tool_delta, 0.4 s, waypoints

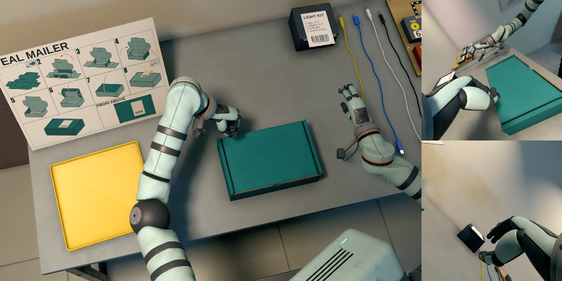R 360 1243 591, -16 69 71, -16 -73 67, 28, tips 13 20 104, 18 60 105, 3 60 105. L 44 1208 473, 7 95 -30, -92 -5 -38, 0, tips 29 -55 86, 17 -35 54, 5 -34 54. Base. Camera 2143, 0 94 35, 100 0 0

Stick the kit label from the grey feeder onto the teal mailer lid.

R496593631494495505501t500500500i500501500m500500500 L499500501500500500500t500499500i500500500m500501500 B500500500
